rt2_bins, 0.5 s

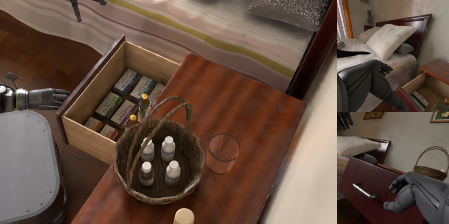R 303 11 111, 70 14 -70, 69 -41 60, 29, tips 13 18 105, 20 61 105, 5 59 105, -8 34 55, -18 33 50. L 440 204 272, 41 -64 -65, -88 -46 -10, 81, tips 13 10 103, 18 -89 104, 3 -89 105, -11 -90 102, -24 -88 86. Camera 332 -808 1214, 20 52 -83, 96 -29 5

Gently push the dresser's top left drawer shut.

0 148 109 128 127 129 119 158 128 128 128 128 128 128 128 130 128 128 128 128 128 128 128 128 128 128 128 128 128 0 128 128 128 128 128 128 128 128 128 128 128 128 128 128 128
